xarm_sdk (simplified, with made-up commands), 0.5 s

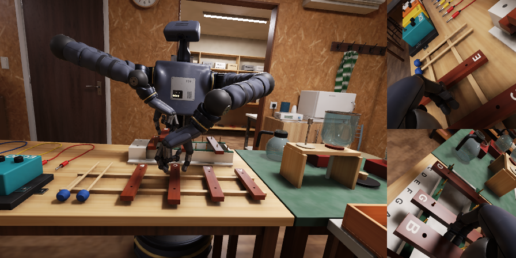R 354 -79 112, 1 1 -100, 3 100 1, 26, tips 15 26 124, 23 67 125, 6 67 125, -11 42 56, -22 41 51. L 584 -44 62, 0 0 -100, 4 100 0, 37, tips 15 -21 124, 24 -72 125, 7 -73 125, -10 -40 66, -21 -39 59. Camera 1097 -71 287, -97 14 -21, 13 99 7
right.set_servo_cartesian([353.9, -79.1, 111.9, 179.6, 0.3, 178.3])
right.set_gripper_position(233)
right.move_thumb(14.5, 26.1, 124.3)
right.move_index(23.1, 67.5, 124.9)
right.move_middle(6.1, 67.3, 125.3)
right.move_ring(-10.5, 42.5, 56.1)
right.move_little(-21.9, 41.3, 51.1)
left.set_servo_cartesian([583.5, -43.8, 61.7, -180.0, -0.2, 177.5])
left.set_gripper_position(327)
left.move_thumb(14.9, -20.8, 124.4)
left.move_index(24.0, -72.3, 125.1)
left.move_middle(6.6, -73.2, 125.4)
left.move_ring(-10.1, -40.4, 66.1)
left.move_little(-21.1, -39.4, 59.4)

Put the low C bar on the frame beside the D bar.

right.set_servo_cartesian([354.1, -79.5, 106.0, 180.1, 0.2, 178.3])
right.set_gripper_position(100)
right.move_thumb(15.3, 40.7, 120.9)
right.move_index(22.4, 60.3, 123.2)
right.move_middle(5.5, 60.0, 122.1)
right.move_ring(-10.7, 42.7, 55.8)
right.move_little(-21.2, 40.5, 51.7)
left.set_servo_cartesian([583.2, -42.8, 46.9, -180.0, -0.1, 177.3])
left.set_gripper_position(333)
left.move_thumb(15.1, -21.3, 124.5)
left.move_index(24.1, -72.2, 125.1)
left.move_middle(6.6, -72.4, 125.3)
left.move_ring(-10.1, -40.4, 66.2)
left.move_little(-20.9, -39.5, 59.0)
